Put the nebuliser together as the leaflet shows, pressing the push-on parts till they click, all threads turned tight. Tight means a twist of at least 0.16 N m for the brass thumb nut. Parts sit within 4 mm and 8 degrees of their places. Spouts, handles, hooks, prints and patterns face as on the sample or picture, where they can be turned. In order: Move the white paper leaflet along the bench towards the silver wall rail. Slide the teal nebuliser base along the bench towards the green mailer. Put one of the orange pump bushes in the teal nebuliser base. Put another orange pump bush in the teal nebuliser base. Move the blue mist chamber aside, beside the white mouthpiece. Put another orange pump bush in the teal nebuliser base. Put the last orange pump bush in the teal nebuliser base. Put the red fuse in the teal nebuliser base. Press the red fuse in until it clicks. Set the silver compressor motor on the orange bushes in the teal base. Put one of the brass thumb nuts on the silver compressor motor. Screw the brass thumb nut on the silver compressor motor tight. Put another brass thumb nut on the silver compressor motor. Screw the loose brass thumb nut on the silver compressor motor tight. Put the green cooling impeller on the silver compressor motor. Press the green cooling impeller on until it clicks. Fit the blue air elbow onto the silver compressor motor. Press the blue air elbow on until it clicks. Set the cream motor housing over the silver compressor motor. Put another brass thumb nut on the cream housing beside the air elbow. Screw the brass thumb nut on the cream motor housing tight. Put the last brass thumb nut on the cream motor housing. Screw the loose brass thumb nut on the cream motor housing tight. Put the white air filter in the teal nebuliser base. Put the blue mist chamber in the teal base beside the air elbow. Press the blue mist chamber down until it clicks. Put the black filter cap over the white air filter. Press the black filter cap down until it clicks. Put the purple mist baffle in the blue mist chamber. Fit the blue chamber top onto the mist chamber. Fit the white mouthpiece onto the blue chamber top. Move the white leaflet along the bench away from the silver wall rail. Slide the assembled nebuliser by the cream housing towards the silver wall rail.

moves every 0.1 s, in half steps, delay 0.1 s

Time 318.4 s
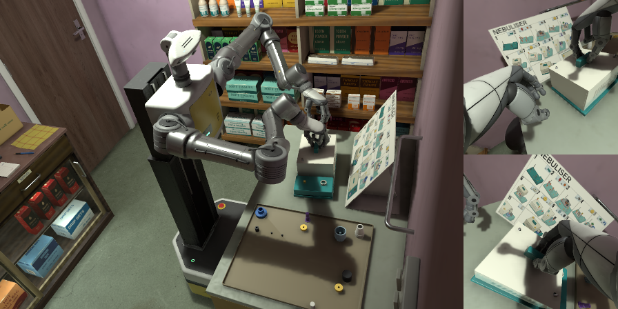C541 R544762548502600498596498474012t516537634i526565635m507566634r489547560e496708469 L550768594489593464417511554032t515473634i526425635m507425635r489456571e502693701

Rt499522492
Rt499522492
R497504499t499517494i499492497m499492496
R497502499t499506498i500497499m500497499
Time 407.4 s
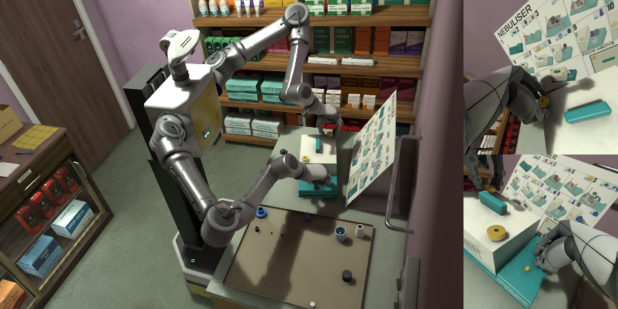C541 R539780513507595529599491506004t517541634i526561635m507561634r489543572e453727429 L559763565500600500400500498031t515473634i525426636m506426635r489456571e542667641

hold
Rt500498500
hold
R496524500m500501503
Ri500499500m500502502 L502498499
Rt500505499i499497499m500500501r500500499
Rt501510497i499495498m500498499r500500497
Rt501512497i499495498m500496499
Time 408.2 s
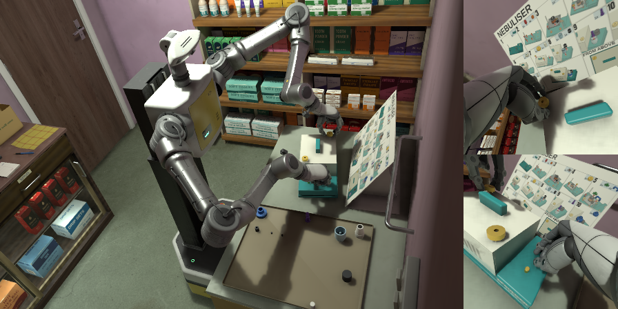C541 R539780513507596529599491506005t517540634i526561635m507560634r489543572e453727429 L560763565500600500400500498031t515473634i525426636m506426635r489456571e542667641

Rt500508497r500500497
Rt500505498m499498501r500500497 Le503518507
Rt500504498r500500497 L497498499e508548521
Rt500504499r500500497 Le510572533
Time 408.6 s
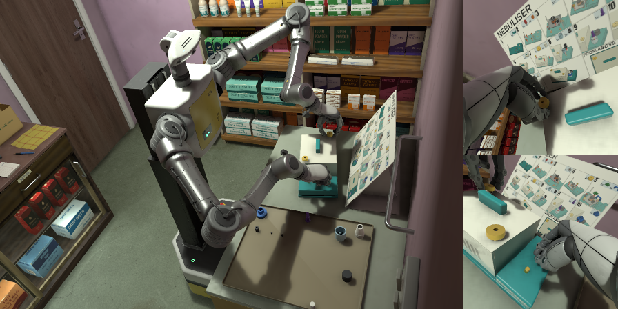C541 R539781513507595529599491506000t518547632i525558634m507558631r489543568e453728429 L560763565500600500400500498031t515473634i525426636m506426635r489456571e542668642

Rt500504499r500501497 Le509580535
Rt500504499r500501497 Le506584534
Rt500504499r500501497 Le504582528
Rt499504499 Le501584521
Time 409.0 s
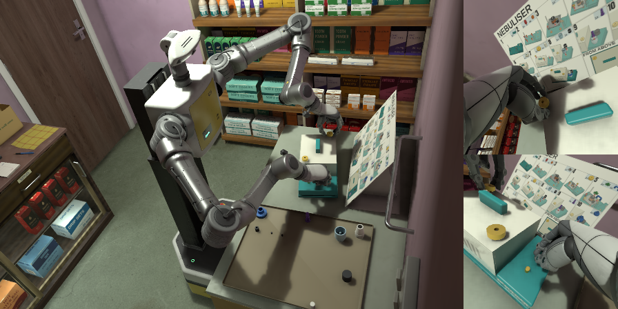C541 R539781513507596529599491506000t518548632i525558634m506558631r489544564e452728429 L560763565500600500400500498031t515473634i525426636m506426635r489456571e543682648

Rt499504498r500501498e499510503 Le499588520
Rt499504498 Le497590514
Rt499503499r500502499 L497502499e493594511
Rt499503499 Le493578505
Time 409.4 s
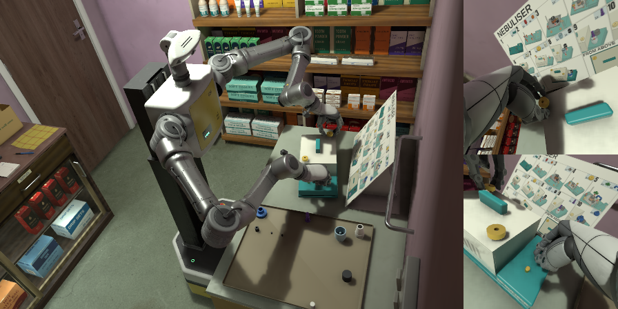C541 R539781513507596529599491506000t518548632i525558634m506558631r489545561e452728429 L560763565500600500400500498031t515473634i525426636m506426635r489456571e543700653

Rt500504499m500499502
Rt500504499
Rt500504499
Rt499504499
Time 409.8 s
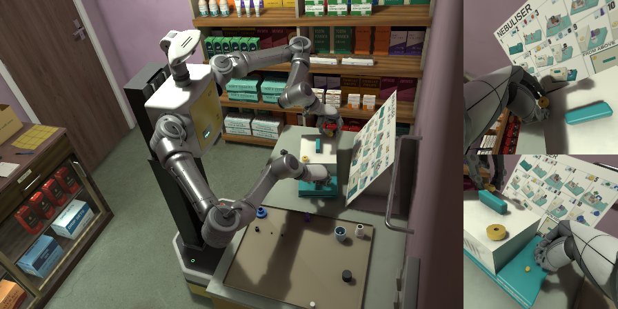C541 R539781513507596529599491506000t518548632i525558634m506558631r489547561e452728429 L560763565500600500400500498031t515473634i525426636m506426635r489456571e542709654

Rt499503499i499497499 Li500501500m500501500
Rt499501499m500500502 L500498500500528500500t500497500i500502500
Rt499500499i499498499 L503498501500570500500t501493499i500504499m500503499r500500499
Rt499499500m500501503 L501500504498602501500t500498500i500502500m500501500r500501500
Rt499501500m500500503 L500498504498614501500i501500500r500500501
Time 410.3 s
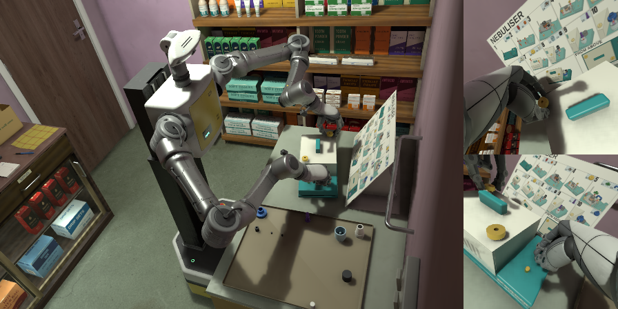C541 R539781513507595529599491506000t518548632i525559635m506557631r489547561e453728429 L560763565500600501402500519027t515470634i525428635m506427635r489456571e540708659

Rt500504499i500497499m500499502 L501496502497614499500i500499500r500500501e463448567
Rt500505499i500496499 L500496500497610499500i500499500
Rt500505498 L502498499496604501500t500501500e490428512
Rt500504499 L502496499496594501500
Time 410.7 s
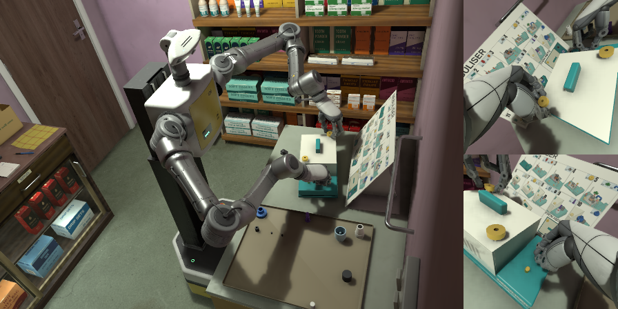C541 R539781513507596529599491506000t518548632i525559634m506557631r489547561e452728429 L560763566500600502444499583026t515470634i526428635m506427635r489457572e533698673

Rt499501499i499498499m500501502 L504494499496586501500
Rt499500500m500501503 L504494499498584501500
Rt499499500i499499499m500502503 L500496496498586501500e527530462
Rt499501500i500498500m500501503 L496494495498580501500t500498500m500503500
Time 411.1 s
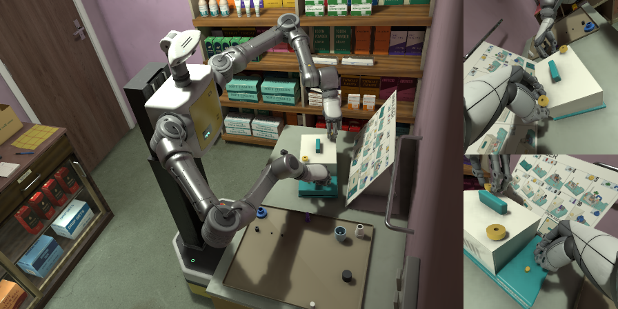C541 R539781513507596529599491506000t518548632i525559635m507557631r489547561e453728429 L561763566500600501504499600028t515471634i526427636m506427635r489457572e534688669

Rt499503499i499496499m500500502 L495496498499550503500t501495500m500505500
Rt500504499 L497496497501520502500m500505500
Rt499503499i499497499 L497498499500506500500t501496500m500504500
Rt499501499i500498499 L499498498500516500500t500498499i500503499m500501499r500500499
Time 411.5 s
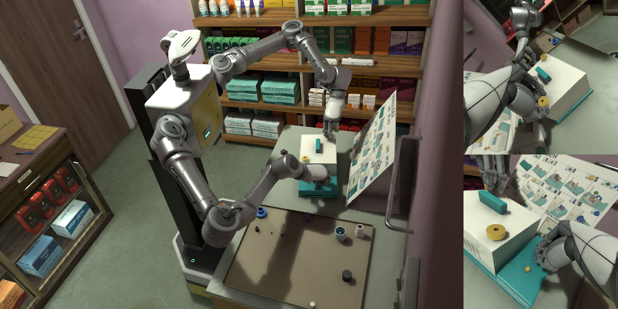C541 R539781513507596529599491506000t518548632i525558635m507557631r489547561e453728429 L561763566500600500540500592022t516467634i526427635m506431636r489457572e538694664

Rt499500500m500501503 L500500500502556499500t500495498i500505499m500503498r500500497
Rt499499500i500499499 L499500498502596499500t500497499i500503500m500502499
Rt499502499i499498499 L499500496500616500500m500502499r500500497e543528399
Rt500504499i499497499m500500502 L497498497500618500500t500497499i499502499r500500497
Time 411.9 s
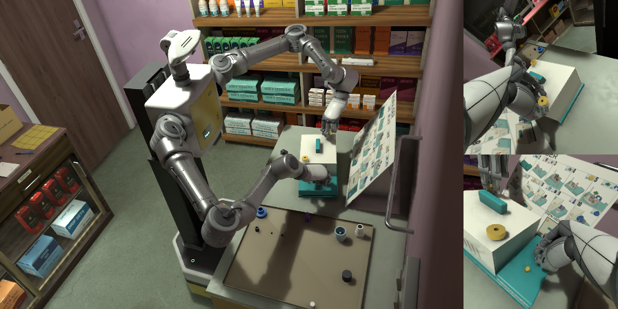C541 R539781513507596529599491506000t518547632i525559635m507557631r489547561e452728429 L561763566501600500562500578018t516465633i526429635m506431635r489457570e541698657

Rt500505499i499496499 L497498497502618499500t500496499i499503499m500503499r500500497
Rt500505499 L497498499502620499500t500494498m500504498r500500497e525510395
Rt499503499e499510503 L497500499502618499500t500492498i500503499r500499497e518480399
Rt499501499i500497499 L497498499504604499500t500495498i500502499m500502499r500500499e512452412
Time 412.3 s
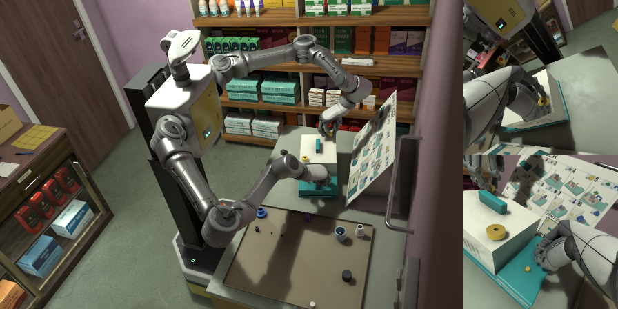C541 R539781513507596529599491506000t518548632i525559635m507557631r489547561e453728429 L561763565500600498600500496018t516465633i525430635m506432635r489456566e548701637

Rt499499500i500498499m500501503 L498498501504560499500t500499500i499500500m500500501r500500501e505450445
Rt499499500i500499499m500502503 L498498501502506499500t500501500i500499500m500499500e499460481
Rt499500500m500501503 L499498503502446499500i500499500m500499500e496476518
Rt499502499i499497499m500500502 L501498502502404499500t500501500i500498500m500498500r500500501
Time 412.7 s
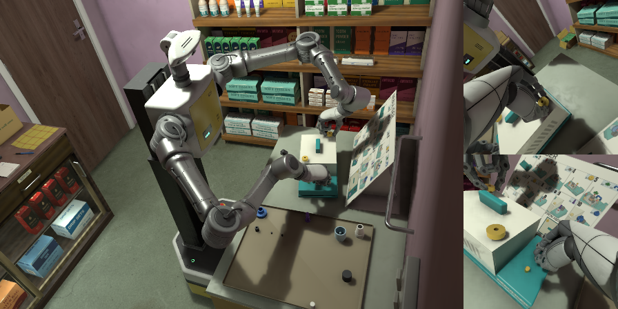C541 R539781513507595529599491506000t518547632i525559635m507557631r489547561e453728429 L561763565500600500589500454019t516467634i525430635m506432635r489456565e549692626

Rt500505499i499496499m500499502 L501500504500382500500m500498500
Rt500505498 L501498504500380500500i500499500
Rt500505499 L500498504500378500500i500501500
Rt499503499i499497499m500500502 L498498501498380501500e467480600
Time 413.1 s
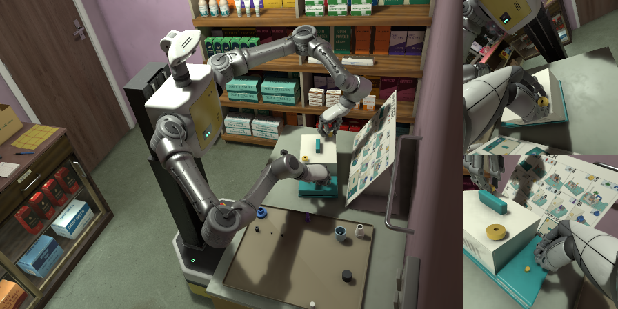C541 R539781513507596529599491506000t518548632i525559635m507557631r489547561e452728429 L561763565500600501597499525022t516468634i525428635m506430635r489456566e547690640

Rt499501499 L498498501498380501500
Rt499499500i500498499m500501503 L498496501497394499500t500500501i500500501m501501501r500500505e462460576
Rt499499500m500502503 L498496501496436500500t500501500i500498500m501499500
Rt499501500m500501503 Lt500496499i500501500m501502499r500500503
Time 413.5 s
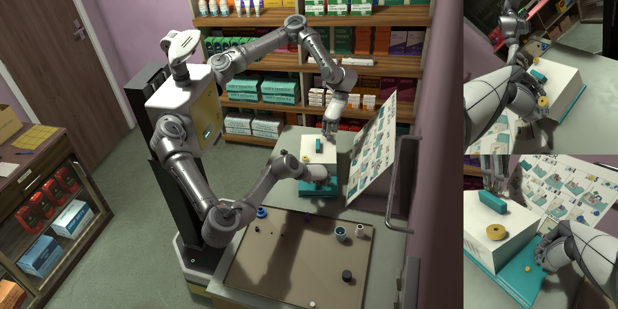C541 R539781513507596529599491506000t518548632i525559635m507557631r489547561e452728429 L561763566500600502549498587022t516468634i525429635m506429635r489456567e539684659

Rt500504499i499497499m500499502 L499500498498498501500t501491498i500504499m500504498r500500497
Rt500505498i499496499 L499500498500516500500t501488497i500506499m500506498r500500497
Rt500504499 L499500498499558498500t500490498r500500497
Rt499502499i499497499m500500502 L499500498499596498500t500491498i499506499m500505499r500500497e537536427
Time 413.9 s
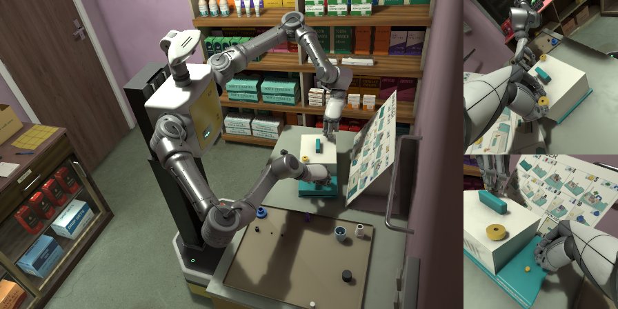C541 R539781513507596529599491506000t518548632i525559634m507557631r489547561e453728429 L561763566500600500541500591018t516465633i526429635m507431634r489456569e538683660

Rt499501499i499498499m500501502 L499500496500614500500t500492498
Rt499499500i499499499m500502503 L497498497503620501500t500492497i499507498m500506498r500499497e539532392
Rt499500500 L497500497503620501500t500491497r500499497e532526390
Rt499503499i500497499m500500502 L497500499502618499500t500491497i499505498r500499497
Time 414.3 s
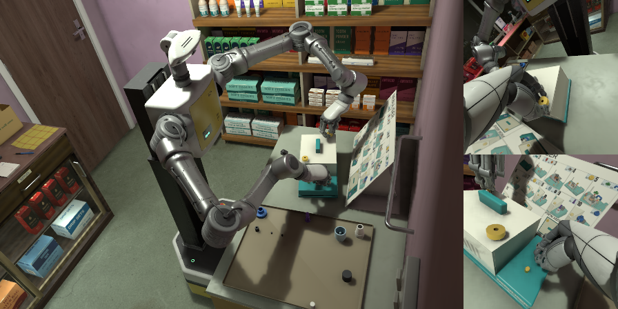C541 R539781513507596529599491506000t518548632i525559635m507557631r489547561e453728429 L561763565501600499588500547017t516464633i526430635m507431635r489456565e546690645

Rt500504499i500496499 L496500500502618499500t500490498i499505499r500499497e515508407
Rt500504499m500499502 L498500501502604499500t500493498i499503499m500503499r500500499
Rt500504499i499496499 L498498501502562499500t500498499i500501500m500501500r500500501
Rt499504499 Lt500500499i500499500m500499500
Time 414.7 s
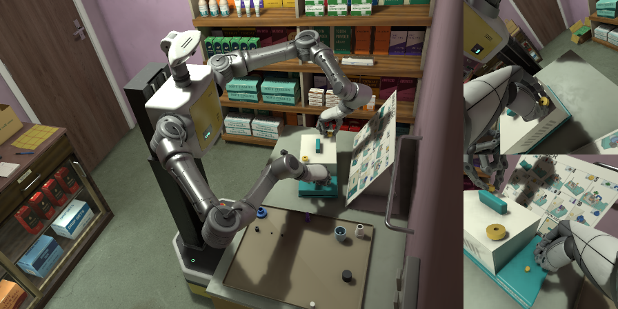C541 R539781513507596529599491506000t518548632i526559635m507557631r489547561e453728429 L561763565500600499594500466017t516465634i525431635m507433634r489455562e549692627

Rt499502499i499497499m500500502 L499500503501500497500m500499500
Rt499501500i499498499m500501503 Lt500499500i500498500m500498500
Rt499499500 Lt500500501m500498500
Rt499498500i500499499m500502503 Lt500501500m500498500
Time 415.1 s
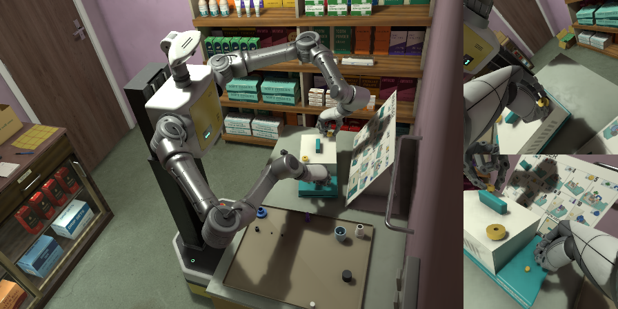C541 R539781513507596529599491506000t518548632i525559635m507557631r489547561e453728429 L561763565500600500587500451020t516467633i525430635m507431635r489455563e549693626

Rt499498500 L500500500500486500500
Rt499499500r500499501 L498500501500444500500t500500499i500501500
Rt500504499i499496499m500500502 L498500501500404500500t500501500r500501501e493496556
Rt500505499m500499502 L500500504501384502500r500501503
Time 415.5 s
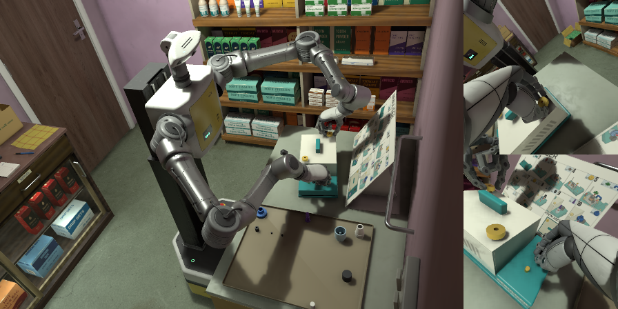C541 R539781513507596529599491506000t518547632i525559634m507557631r489547561e453728429 L561763565500600500591500457022t516468633i525429635m507429635r489455563e549693628

Rt500505499r500501499 L500500504499380503500e480486591
Rt500504499 L499500503498380501500t500501500i500499500m500499500r500500503
Rt499502499i499497499m500500502 L499498503498380501500t500502500r500500504
Rt499500499i499498499m500501502 L499498503498380501500e460466594
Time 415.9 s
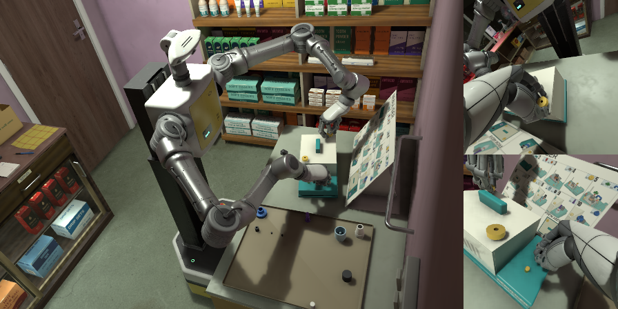C541 R539781513507596529599491506000t518548632i525559635m507557631r489547561e452728429 L561763566501600501589499545023t515469633i526429635m507429635r489456566e545690646

Rt499499500m500501503 L499498503498394501500t500499501i500501501m500501501r500501504
Rt499500500 L497496499497438499500t500497501i500503501m500499501
Rt499503499i500497499m500500502 Li500499500
Rt500505499i500496499m500499502 Lt500499500i500502500m500501500
